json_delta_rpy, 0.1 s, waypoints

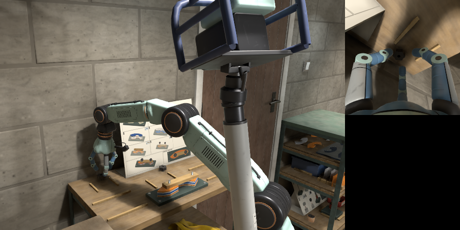R 643 103 908, 12 1 -99, -7 100 0, 48, tips 0 -32 147, 28 16 147, -28 16 147. Base. Camera -340 767 1480, 64 -72 -27, -74 -67 2

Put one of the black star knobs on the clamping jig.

{"arm": {"position": {"x": 20.6, "y": -3.0, "z": -9.9}, "rotation": {"roll": -1.1, "pitch": 4.9, "yaw": 0.1}, "thumb": {"thumb_x": 0.0, "thumb_y": -0.1, "thumb_z": 0.1}, "index": {"index_x": 0.4, "index_y": 0.4, "index_z": 0.0}, "middle": {"middle_x": -0.4, "middle_y": 0.1, "middle_z": 0.1}}, "base": {"forward": 0.1, "left": -0.1, "turn_left": 0.0}}
